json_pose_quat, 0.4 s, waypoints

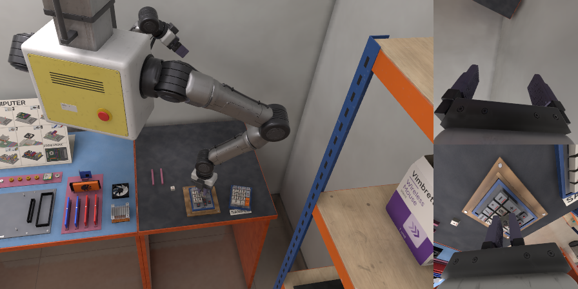R 133 -323 63, 0 0 -100, -21 -98 0, 15. L 456 -118 517, 42 -53 -74, 78 62 -1, 94. Base. Camera -838 -524 1298, 71 12 -70, 23 -97 7
{"right": {"position": [0.133, -0.323, 0.063], "rotation": [0.001, -0.995, 0.105, -0.002], "gripper": 0.015}, "left": {"position": [0.456, -0.118, 0.517], "rotation": [0.325, 0.403, 0.840, -0.161], "gripper": 0.094}, "base": [0.000, 0.000, 0.000]}

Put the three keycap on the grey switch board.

{"right": {"position": [0.112, -0.335, 0.062], "rotation": [0.000, -0.984, -0.176, 0.000], "gripper": 0.011}}
